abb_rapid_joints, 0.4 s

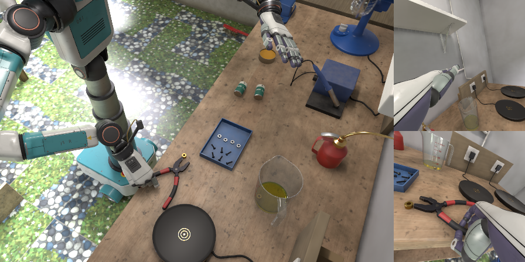R joints 53 71 -80 122 25 -60 102, 465 -278 -5, 12 23 -97, 89 -47 0, 0, tips 18 38 103, 19 61 103, 7 32 72, -8 28 67, -17 30 58. L joints 95 37 -82 76 123 -35 -5, 659 21 336, 4 -65 -76, -76 48 -44, 26, tips 55 -104 74, 26 -140 93, 4 -150 97, -18 -141 93, -40 -121 80. Torso joints 460. Camera 805 -609 905, -27 51 -82, 88 48 1
T_ROB_R: MoveAbsJ [53.3,71.4,-80.1,122.4,24.6,-60.3,102.5], vmax, fine, tool0;
T_ROB_R: g_MoveTo 0.0;
T_ROB_R: Set_thumb [18.4,37.7,103.1];
T_ROB_R: Set_index [18.6,60.7,103.4];
T_ROB_R: Set_middle [6.9,32.0,72.3];
T_ROB_R: Set_ring [-7.9,27.8,67.3];
T_ROB_R: Set_little [-16.6,30.3,58.1];
T_ROB_L: MoveAbsJ [94.7,37.2,-82.5,76.4,123.5,-35.1,-4.9], vmax, fine, tool0;
T_ROB_L: g_MoveTo 26.0;
T_ROB_L: Set_thumb [55.4,-103.8,74.3];
T_ROB_L: Set_index [26.5,-139.9,92.8];
T_ROB_L: Set_middle [4.2,-149.7,96.8];
T_ROB_L: Set_ring [-17.8,-141.3,92.7];
T_ROB_L: Set_little [-39.7,-120.8,80.5];
Set_torso [460.5];

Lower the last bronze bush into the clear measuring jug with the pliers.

T_ROB_R: MoveAbsJ [55.3,69.5,-79.7,125.0,23.8,-72.0,100.9], vmax, fine, tool0;
T_ROB_R: g_MoveTo 0.1;
T_ROB_R: Set_thumb [18.8,49.6,95.6];
T_ROB_R: Set_index [21.2,48.7,96.8];
T_ROB_R: Set_middle [6.9,33.0,69.3];
T_ROB_R: Set_ring [-7.9,28.6,63.8];
T_ROB_R: Set_little [-16.4,31.1,57.3];
T_ROB_L: MoveAbsJ [94.7,37.2,-82.4,76.5,123.4,-35.0,-4.9], vmax, fine, tool0;
T_ROB_L: g_MoveTo 26.1;
T_ROB_L: Set_thumb [56.0,-103.0,75.0];
T_ROB_L: Set_index [26.2,-139.6,93.0];
T_ROB_L: Set_middle [4.2,-150.4,96.1];
T_ROB_L: Set_ring [-17.9,-141.3,92.7];
T_ROB_L: Set_little [-39.5,-119.9,80.5];
